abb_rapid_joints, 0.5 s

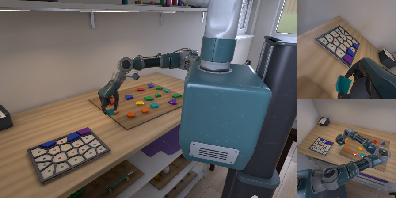R joints 71 78 -75 113 103 -55 -32, 462 -236 71, 0 0 -100, 50 87 0, 23, tips 15 20 124, 15 71 125, 7 45 62, -10 42 56, -22 42 51. Torso joints 605. Base. Camera 87 480 503, 23 -88 -42, -96 -27 2
MoveAbsJ [70.8,78.2,-75.0,112.9,103.3,-55.1,-32.1], vmax, fine, tool0;
g_MoveTo 22.8;
Set_thumb [14.7,20.0,124.2];
Set_index [14.7,70.8,125.4];
Set_middle [6.5,44.9,62.5];
Set_ring [-10.3,42.3,56.1];
Set_little [-21.8,41.7,51.1];
Set_torso [604.6];
Set_base [0.0,0.0,0.0];

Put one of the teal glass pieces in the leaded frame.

MoveAbsJ [71.0,73.0,-76.2,129.1,64.0,-57.6,32.1], vmax, fine, tool0;
g_MoveTo 7.9;
Set_thumb [15.7,30.7,122.5];
Set_index [16.0,60.6,123.4];
Set_middle [6.6,44.9,62.4];
Set_ring [-10.7,42.6,55.6];
Set_little [-21.2,40.8,51.2];
